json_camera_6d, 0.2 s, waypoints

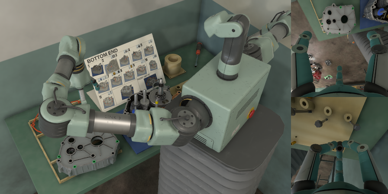R 468 -80 1831, 0 71 70, 95 -22 22, 17, tips 0 -15 146, 14 8 146, -16 9 146. L -244 7 1262, -1 71 70, 65 -53 55, 142, tips 0 82 147, 71 -41 147, -71 -41 147. Base. Camera 1295, 0 -71 -70
{"right": {"position": [0.468, -0.080, 1.831], "rotation": [-0.313, -0.668, 0.676, 0.950, -0.218, 0.224], "gripper": 0.017, "thumb": [0.000, -0.015, 0.146], "index": [0.014, 0.008, 0.146], "middle": [-0.016, 0.009, 0.146]}, "left": {"position": [-0.244, 0.007, 1.262], "rotation": [-0.764, -0.458, 0.455, 0.646, -0.534, 0.545], "gripper": 0.142, "thumb": [0.000, 0.082, 0.147], "index": [0.071, -0.041, 0.147], "middle": [-0.071, -0.041, 0.147]}, "base": [0.000, 0.000, 0.000]}

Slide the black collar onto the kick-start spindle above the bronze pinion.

{"right": {"position": [0.431, -0.091, 1.799], "rotation": [-0.371, -0.652, 0.661, 0.929, -0.258, 0.266], "gripper": 0.002, "thumb": [0.000, -0.005, 0.142], "index": [0.000, 0.001, 0.138], "middle": [-0.002, 0.002, 0.139]}, "left": {"position": [-0.244, 0.007, 1.262], "rotation": [-0.764, -0.458, 0.455, 0.646, -0.535, 0.544], "gripper": 0.142, "thumb": [0.000, 0.082, 0.147], "index": [0.071, -0.041, 0.147], "middle": [-0.071, -0.041, 0.147]}, "base": [0.000, 0.000, 0.000]}
